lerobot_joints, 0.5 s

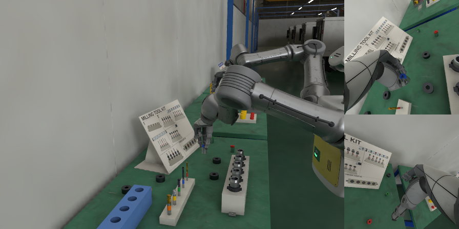R joints 46 132 -43 122 89 -66 71, 432 -625 329, -1 0 -100, 66 -75 -1, 104, tips 9 -10 133, 25 112 135, 7 113 135, -11 113 131. L joints 115 19 -99 102 76 -32 55, 528 -258 157, 0 0 -100, -41 91 0, 12, tips 16 -37 134, 26 -65 135, 7 -67 135, -11 -47 60. Torso joints 682. Base. Camera 553 1002 627, 9 -96 -25, -100 -9 -2
{"right_j1.pos": 45.6, "right_j2.pos": 131.9, "right_j3.pos": -43.0, "right_j4.pos": 122.3, "right_j5.pos": 89.0, "right_j6.pos": -66.0, "right_j7.pos": 71.0, "right_grip.pos": 100, "right_thumb_x.pos": 8.8, "right_thumb_y.pos": -10.0, "right_thumb_z.pos": 133.1, "right_index_x.pos": 24.9, "right_index_y.pos": 112.2, "right_index_z.pos": 134.9, "right_middle_x.pos": 6.5, "right_middle_y.pos": 112.7, "right_middle_z.pos": 135.3, "right_ring_x.pos": -11.4, "right_ring_y.pos": 113.1, "right_ring_z.pos": 131.3, "left_j1.pos": 114.6, "left_j2.pos": 19.4, "left_j3.pos": -99.5, "left_j4.pos": 101.6, "left_j5.pos": 76.2, "left_j6.pos": -31.8, "left_j7.pos": 55.2, "left_grip.pos": 12, "left_thumb_x.pos": 16.3, "left_thumb_y.pos": -37.1, "left_thumb_z.pos": 134.0, "left_index_x.pos": 25.9, "left_index_y.pos": -64.8, "left_index_z.pos": 135.3, "left_middle_x.pos": 6.8, "left_middle_y.pos": -66.6, "left_middle_z.pos": 135.2, "left_ring_x.pos": -10.8, "left_ring_y.pos": -46.9, "left_ring_z.pos": 60.3, "t1.pos": 682.0, "forward.pos": 0.0, "left.pos": 0.0, "turn_left.pos": 0.0}

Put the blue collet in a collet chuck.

{"right_j1.pos": 45.6, "right_j2.pos": 131.8, "right_j3.pos": -42.8, "right_j4.pos": 122.1, "right_j5.pos": 89.1, "right_j6.pos": -66.1, "right_j7.pos": 70.9, "right_grip.pos": 100, "right_thumb_x.pos": 8.8, "right_thumb_y.pos": -9.9, "right_thumb_z.pos": 133.1, "right_index_x.pos": 24.9, "right_index_y.pos": 112.2, "right_index_z.pos": 134.9, "right_middle_x.pos": 6.5, "right_middle_y.pos": 112.7, "right_middle_z.pos": 135.4, "right_ring_x.pos": -11.4, "right_ring_y.pos": 113.0, "right_ring_z.pos": 131.4, "left_j1.pos": 118.2, "left_j2.pos": 23.8, "left_j3.pos": -94.9, "left_j4.pos": 121.0, "left_j5.pos": 63.9, "left_j6.pos": -39.9, "left_j7.pos": 76.3, "left_grip.pos": 0, "left_thumb_x.pos": 17.4, "left_thumb_y.pos": -51.9, "left_thumb_z.pos": 129.2, "left_index_x.pos": 24.5, "left_index_y.pos": -57.7, "left_index_z.pos": 133.1, "left_middle_x.pos": 6.3, "left_middle_y.pos": -59.0, "left_middle_z.pos": 132.0, "left_ring_x.pos": -10.8, "left_ring_y.pos": -46.3, "left_ring_z.pos": 60.4, "t1.pos": 680.9, "forward.pos": 0.0, "left.pos": 0.0, "turn_left.pos": 0.0}
